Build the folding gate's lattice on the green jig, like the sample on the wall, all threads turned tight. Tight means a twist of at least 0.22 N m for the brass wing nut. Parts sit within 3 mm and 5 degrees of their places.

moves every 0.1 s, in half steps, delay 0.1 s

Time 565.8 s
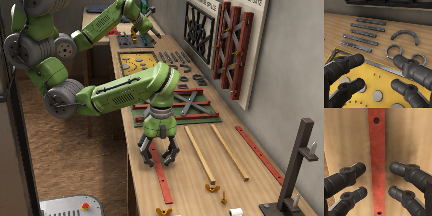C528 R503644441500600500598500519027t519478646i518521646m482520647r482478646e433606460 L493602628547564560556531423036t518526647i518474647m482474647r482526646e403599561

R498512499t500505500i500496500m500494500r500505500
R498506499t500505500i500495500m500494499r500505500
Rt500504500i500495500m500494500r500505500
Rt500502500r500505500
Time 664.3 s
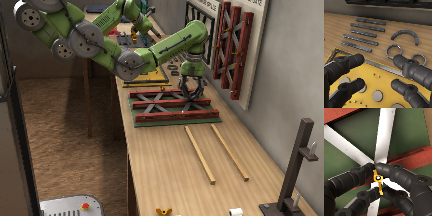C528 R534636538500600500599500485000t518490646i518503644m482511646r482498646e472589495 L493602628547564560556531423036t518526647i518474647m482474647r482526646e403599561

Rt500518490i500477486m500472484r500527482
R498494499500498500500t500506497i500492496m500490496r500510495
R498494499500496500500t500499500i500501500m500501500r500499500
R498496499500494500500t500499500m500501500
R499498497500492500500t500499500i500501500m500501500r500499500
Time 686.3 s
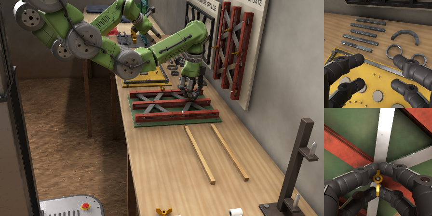C528 R534636538500600500568500573000t518494646i518507646m482506646r482493646e472588495 L493602628547564560556531423036t518526647i518474647m482474647r482526646e403599561

R499496497500554500500
R499496497500556500500
R499496497501556498500
R499496497501554498500i500466478m500466476
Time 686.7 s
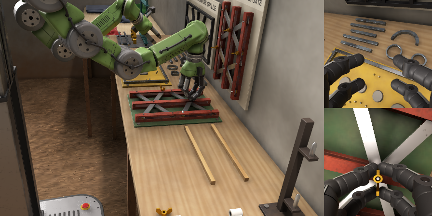C528 R534636538500600499593501537000t518494646i518507646m482506646r482493646e472589495 L493602628547564560556531423036t518526647i518474647m482474647r482526646e403599561

R498496499500550500500
R499496497502534501500
hold
hold
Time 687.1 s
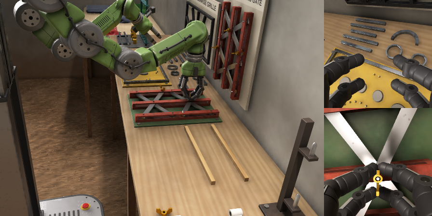C528 R534636538500600500600500509000t518494646i518507646m482506646r482493646e472589495 L493602628547564560556531423036t518526647i518474647m482474647r482526646e403599561

hold
R498490499500494500500t500512494i500482491m500481490r500520490
R498486499500490500500t500499500i500499500m500499500r500501500
R498480499500490500500i500501500m500501500r500499500
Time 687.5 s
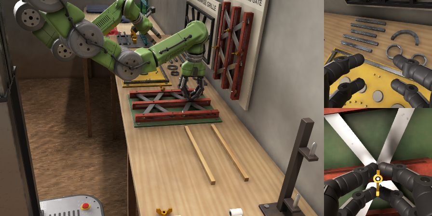C528 R534636538500600500599500510000t518494646i518508646m482506646r482492646e472589495 L493602628547564560556531423036t518526647i518474647m482474647r482526646e403599561

R498474499t500499499i500501499m500501499r500499499
R497476497t500499499i500501499m500502499r500500499
R497484497500498500500t500497500i500503500m500504500r500498499
R497492497500486500500t500491501i500509501m500510501r500492500
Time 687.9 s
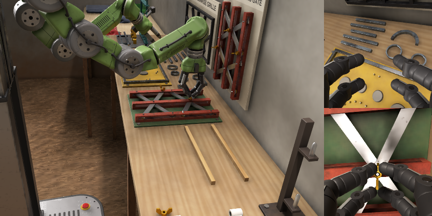C528 R534632539500600500599500515001t518492645i518509646m482507646r482490646e472588496 L493602628547564560556531423036t518526647i518474647m482474647r482526646e403599561

R499496497500468500500t500486501i500514501m500515501r500487500
R499500497500446500500r500488500
R499500497500428500500t500493500m500508500
R497500497500412500500
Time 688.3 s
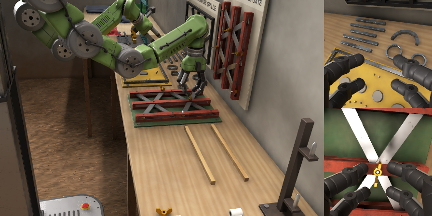C528 R534631538500600500594500535026t518479646i518521647m482520647r482480646e472587496 L493602628547564560556531423036t518526647i518474647m482474647r482526646e403599561

R496498499500400500500
R498498499500394500500
R499498497500394500500
R499498497500392500500
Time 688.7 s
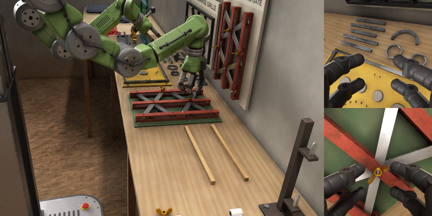C528 R534631539500600500551500586031t518476646i518524647m482524646r482476646e472586496 L493602628547564560556531423036t518526647i518474647m482474647r482526646e403599561

R499498497500392500500
R498498499500392500500
R497500497500394500500
R499498497500408500500
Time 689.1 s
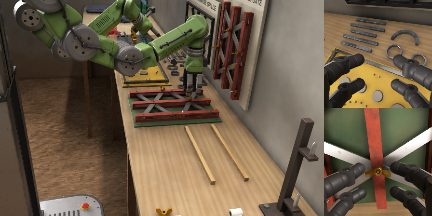C528 R534631538500600500469500595032t518476646i518524647m482524646r482476646e472585495 L493602628547564560556531423036t518526647i518474647m482474647r482526646e403599561

R499500497500426500500
R498510499500456500500
R496520499
R498520499
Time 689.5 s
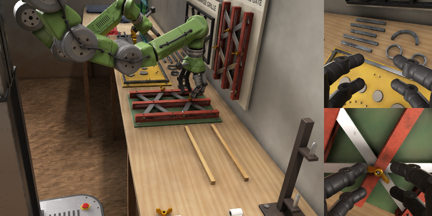C528 R534632538500600500431500573032t518476646i518524647m482524646r482476646e472584495 L493602628547564560556531423036t518526647i518474647m482474647r482526646e403599561

R499518497
R499510497
hold
hold
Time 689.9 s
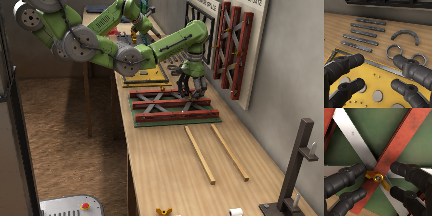C528 R534636538500600500431500573032t518476646i518524647m482524646r482476646e471585495 L493602628547564560556531423036t518526647i518474647m482474647r482526646e403599561

hold
R498498499500456500500t500504500i500494499m500495500r500504500
R498498499500412500500
R499498497500392500500t500504500i500495500m500495500
R499498497500400500500t500504500i500496500m500495500r500504500
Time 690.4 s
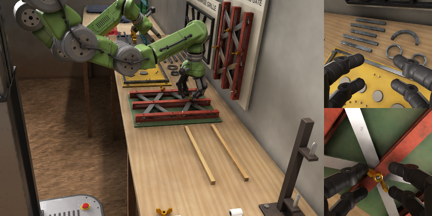C528 R534636539500600500409500541023t518480646i518519646m482520646r482479646e471584495 L493602628547564560556531423036t518526647i518474647m482474647r482526646e403599561

R499498497500424500500t500504500i500496500m500495500r500504500
R497500497500450500500t500504500i500495500m500495500
R499498497500474500500t500504500i500496500m500495500r500504500
Rt500504500i500496500m500495500r500504500
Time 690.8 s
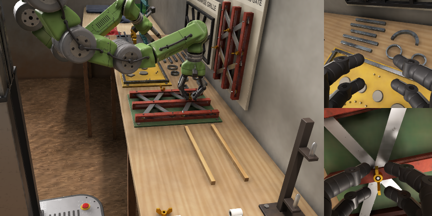C528 R534636538500600500400500494014t518485646i518514646m482514647r482483646e471583495 L493602628547564560556531423036t518526647i518474647m482474647r482526646e403599561

Rt500504500i500495500m500495500
R499498497500504500500t500504500m500495500r500504500
R499498497500514500500t500504500i500495500m500495500r500504500
R498498499500526500500t500504500i500495500m500498500r500504500
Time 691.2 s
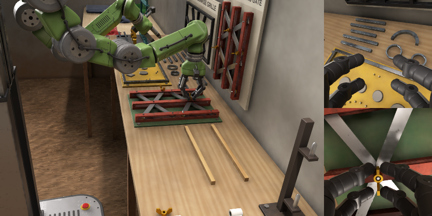C528 R534636538500600499400500494004t518490646i518510646m482509647r482487646e471583495 L493602628547564560556531423036t518526647i518474647m482474647r482526646e403599561

R498500499501534498500t500504500i500495500m500500499r500504500
R499500497501532498500t500499500i500500499r500504500
R499500497500520500500i500501499r500504500
Rr500504500
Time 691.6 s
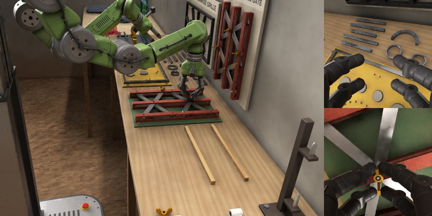C528 R534635538500600500401500515002t518490647i518508647m482511647r482492646e471584495 L493602628547564560556531423036t518526647i518474647m482474647r482526646e403599561

Rt500507497i500492497m500492497r500506497
Rt500517492i500478489m500478489r500519489
hold
Rt500504499i500495498m500494498r500506498
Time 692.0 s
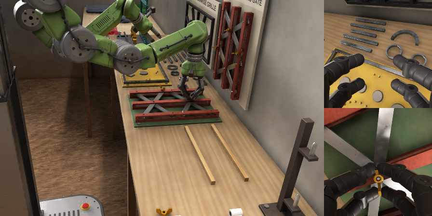C528 R534636538500600499401500516000t518491646i518506646m482509646r482495645e471584495 L493602628547564560556531423036t518526647i518474647m482474647r482526646e403599561

Rt500497501i500503501m500502501r500498501
Rt500496501i500504501m500503501r500497501
Rt500496500i500504500m500504500r500497500
Rt500497500i500504500m500504500r500497500
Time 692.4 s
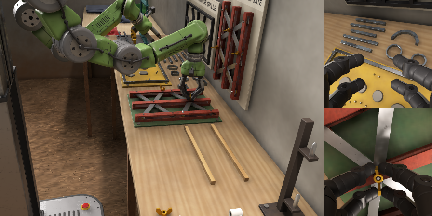C528 R534636538500600499401500516003t518489647i518508646m482511647r482493646e471584495 L493602628547564560556531423036t518526647i518474647m482474647r482526646e403599561

Rt500495500i500506500m500506500r500492500
Rt500490500i500511501m500510500r500487501
Rt500490499i500512500r500487500
Rm500506500r500491500
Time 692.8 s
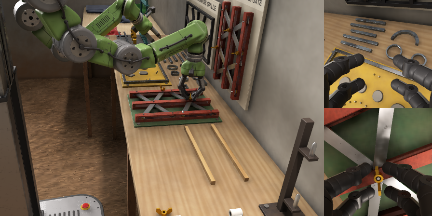C528 R534636538500600499401500516017t518482647i518515647m482518647r482485646e471584495 L493602628547564560556531423036t518526647i518474647m482474647r482526646e403599561

hold
hold
hold
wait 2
R498498499502490501500
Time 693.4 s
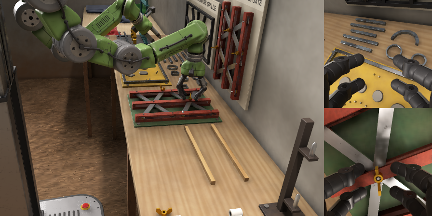C528 R534636538500600499401500516032t518476646i518524646m482524647r482476647e471584495 L493602628547564560556531423036t518526647i518474647m482474647r482526646e403599561

R498498499502480501500
R499498497500482500500
hold
hold
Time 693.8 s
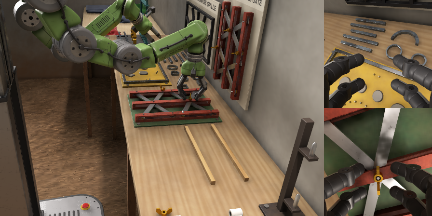C528 R534636538500600500400500506032t518476646i518524646m482524647r482476647e471584495 L493602628547564560556531423036t518526647i518474647m482474647r482526646e403599561

Rt500502500i500498500m500496499r500503500
Rt500504500i500496500m500494499r500505500
Ri500496500
Rt500504500i500496500m500495500r500505500
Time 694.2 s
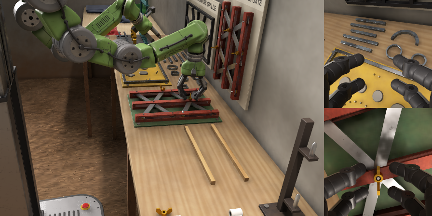C528 R534636538500600500400500506027t518478646i518522646m482520646r482479647e471584495 L493602628547564560556531423036t518526647i518474647m482474647r482526646e403599561

Rt500504500i500496500m500496500r500505500
Ri500496500m500496500r500505500
Rt500504500i500496500m500496500r500505500
Ri500496500m500496500r500505500
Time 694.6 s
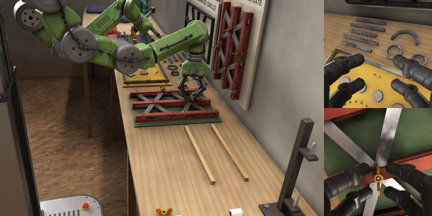C528 R534636538500600500400500506017t518483646i518517646m482514646r482486647e471584495 L493602628547564560556531423036t518526647i518474647m482474647r482526646e403599561

Rt500504500i500496500m500496500r500505500
Rt500504501i500496500m500496500r500505500
Ri500496500m500496500r500505500
Rt500504500i500496500m500496500r500505500
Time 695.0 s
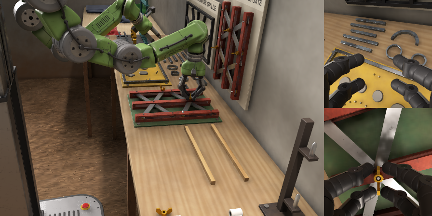C528 R534636538500600500400500506009t518488647i518513646m482510646r482491647e471584495 L493602628547564560556531423036t518526647i518474647m482474647r482526646e403599561

Rt500505500i500496500m500495500r500502500
Rt500505500i500495500m500501500r500500499
R499500497500498500500t500505500i500499500m500501500r500500499
R499500497500488500500t501508496i500487494m500485493r500516493
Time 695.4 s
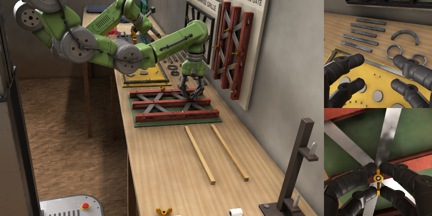C528 R534635538500600500400500506001t518492647i518509647m482509647r482491647e471584495 L493602628547564560556531423036t518526647i518474647m482474647r482526646e403599561

R499500497500480500500t501517489i500474484m500471484r500530483
R499498497500484500500t500524483i500463474m500463475r500538474
R497498497t500523485i500464476r500537475
Rm500465476r500536475
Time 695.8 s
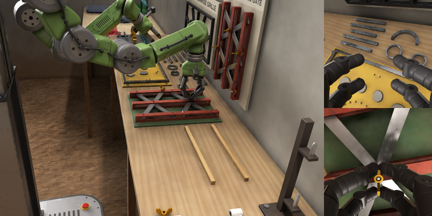C528 R534636538500600500400500496000t518495645i518508646m482507646r482494646e471583495 L493602628547564560556531423036t518526647i518474647m482474647r482526646e403599561

Rt500522486
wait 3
R499496497500502500500
R499496497500514500500
R499496497500532500500
R499496497501554498500
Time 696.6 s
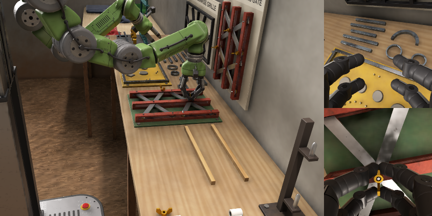C528 R534636538500600500400500500000t518495645i518508646m482507646r482494646e471584495 L493602628547564560556531423036t518526647i518474647m482474647r482526646e403599561

R499496497501570498500
R499496497500584500500
R499496497500592500500
R499496497498594499500
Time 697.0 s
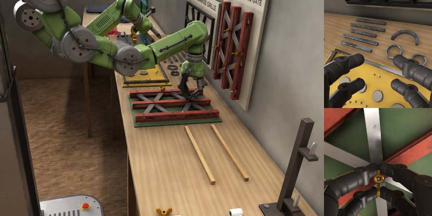C528 R534636538500600500410500544000t518495645i518507646m482507646r482494646e471585495 L493602628547564560556531423036t518526647i518474647m482474647r482526646e403599561

R498496499498596499500
R499496497500596500500
R499496497500596500500
R499496497500594500500
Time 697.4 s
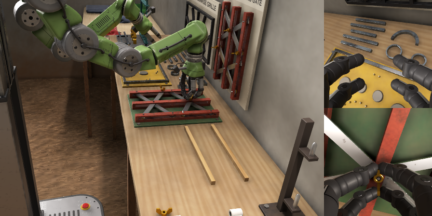C528 R534636538500600500458500591000t518494645i518507646m482507646r482494646e471586495 L493602628547564560556531423036t518526647i518474647m482474647r482526646e403599561

R499496497500590500500
R501496498500580500500
R501496498500570500500
R501496498500558500500
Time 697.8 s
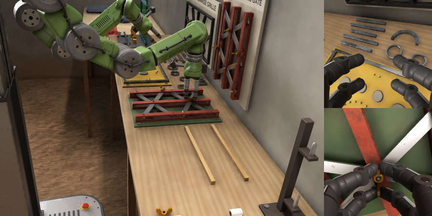C528 R534636538500600500519500598000t518494645i518507646m482507646r482494646e472587495 L493602628547564560556531423036t518526647i518474647m482474647r482526646e403599561

R501496498500546500500
R501496498500526500500
hold
hold
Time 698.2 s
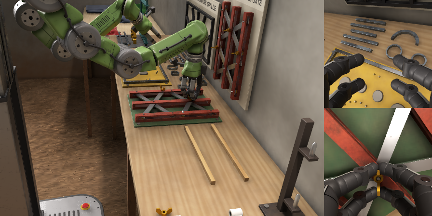C528 R534636538500600499549501587000t518494645i518507645m482507646r482494646e472588495 L493602628547564560556531423036t518526647i518474647m482474647r482526646e403599561

R501496498501522498500
R501496498501544498500
R501496498500554500500i500467477r500535476
R501496498500554500500
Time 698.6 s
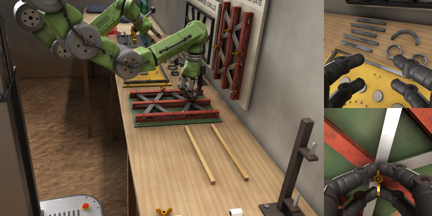C528 R534636538500600500562500579000t518494645i518507645m482507646r482494646e472588495 L493602628547564560556531423036t518526647i518474647m482474647r482526646e403599561

R501496498500556500500
R501496498500556500500
R501496498500556500500
R501496496501552498500
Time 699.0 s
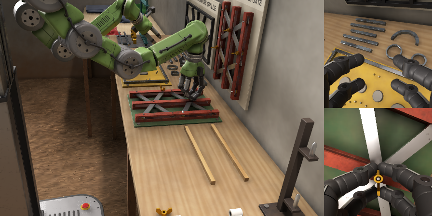C528 R534636538500600499587501549000t518494645i518507645m482507646r482494646e472588496 L493602628547564560556531423036t518526647i518474647m482474647r482526646e403599561

R501496496501534498500
hold
hold
hold
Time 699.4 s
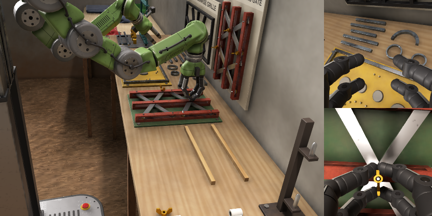C528 R534636538500600500596500526000t518494645i518507645m482507646r482494646e472589495 L493602628547564560556531423036t518526647i518474647m482474647r482526646e403599561

R501496498500516500500
R501496498500532500500
R501496496500540500500
R501496496501542498500
